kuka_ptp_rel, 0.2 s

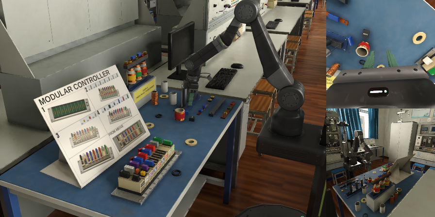R joints -6 39 91 5 44 151, 561 0 143, 10 7 -99, -53 85 0, 35. Torso joints 488. Base. Camera -96 1613 886, 41 -81 -41, -89 -45 -1

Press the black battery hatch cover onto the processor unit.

PTP_REL {A1 4.58, A2 2.26, A3 0.25, A4 -0.72, A5 -3.43, A6 8.14}
